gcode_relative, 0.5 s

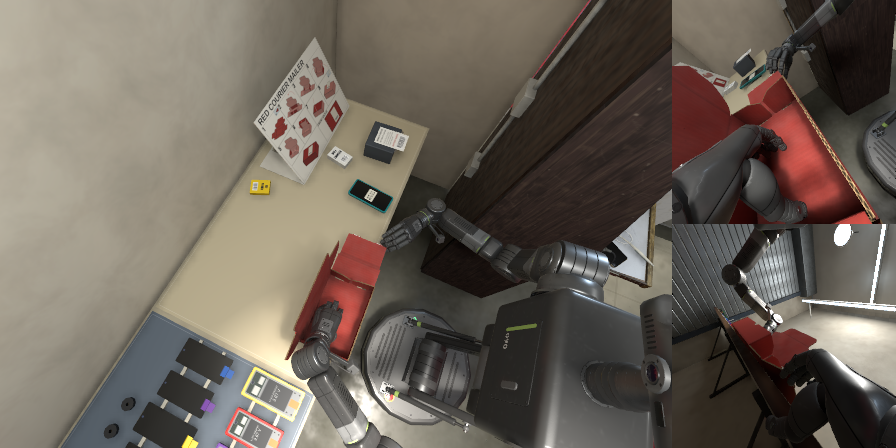R 368 -265 855, 65 62 -44, -5 61 79, 54, tips 15 11 124, 21 82 125, 3 77 124, -12 84 121, -28 86 110. L 431 59 876, -3 -1 -100, -8 100 -1, 79, tips 16 1 124, 21 -89 126, 3 -97 124, -13 -93 122, -28 -94 107. Base. Camera 411 136 1873, 14 -36 -92, -91 -40 2

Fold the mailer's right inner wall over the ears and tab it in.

T1 G91 G1 X20.4 Y38.9 Z70.0 A-2.9 B6.7 C7.0 S59.7
T1 M100 (middle) 0.7 3.4 0.8
T2 G91 G1 X0.0 Y0.4 Z0.0 A0.0 B0.0 C0.0 S76.9
